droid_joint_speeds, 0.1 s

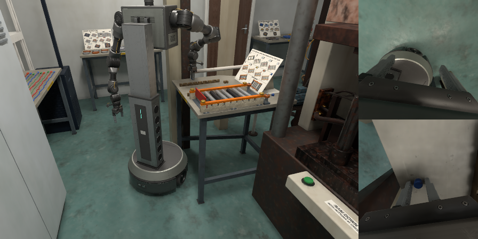R joints 70 18 -112 89 -61 -18 27, 456 -151 875, 0 0 -100, -74 -67 0, 32. L joints 1 29 -122 44 15 -18 -145, -22 384 562, 0 0 -100, 98 18 0, 110. Torso joints 926. Base. Camera -1402 -974 1549, 78 41 -48, 45 -89 -2

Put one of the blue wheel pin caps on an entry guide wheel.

[0.00, 0.00, 0.00, 0.00, 0.00, 0.00, 0.00, 0.89, 0.00, 0.00, 0.00, 0.00, 0.00, 0.00, 0.00, 0.00, 0.000, 0.000, 0.000, 0.00]
